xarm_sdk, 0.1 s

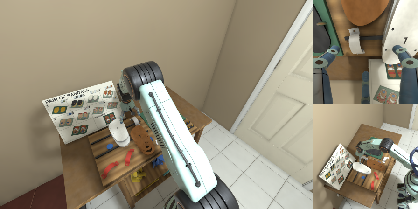R 572 -252 95, 18 -9 -98, 77 63 8, 108, tips 0 -75 147, 67 39 147, -29 17 147. Base. Camera 23 143 737, 46 -61 -65, -80 -60 0
arm.set_servo_cartesian([572.1, -251.8, 95.1, 175.3, 10.4, 128.6])
arm.set_gripper_position(648)
arm.move_thumb(0.0, -75.5, 146.7)
arm.move_index(66.9, 39.2, 147.1)
arm.move_middle(-29.0, 16.9, 146.5)
base.move(0.0, 0.0, 0.0)

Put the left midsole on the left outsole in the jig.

arm.set_servo_cartesian([596.9, -201.5, 95.1, 174.7, 9.5, 129.0])
arm.set_gripper_position(647)
arm.move_thumb(0.0, -75.3, 146.7)
arm.move_index(67.0, 39.5, 146.9)
arm.move_middle(-29.4, 16.6, 146.5)
base.move(-0.1, 0.1, 0.0)
